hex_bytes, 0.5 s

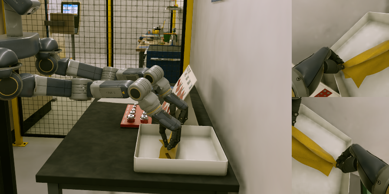R 99 471 1036, 0 100 1, 99 0 -17, 0, tips 15 36 125, 21 49 125, 5 50 127, -12 47 122, -28 49 110. L 149 465 1233, 0 100 0, -98 0 17, 0, tips 15 -41 125, 21 -52 126, 3 -51 125, -12 -47 122, -28 -49 109. Base. Camera 554, 1 27 96, 100 -2 0

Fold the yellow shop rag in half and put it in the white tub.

81C7FB844801800842FFF8008008008008008008008008008008008008008008007EC7B7844804806859FFF800800800800800800800800800800800800800800800800800800
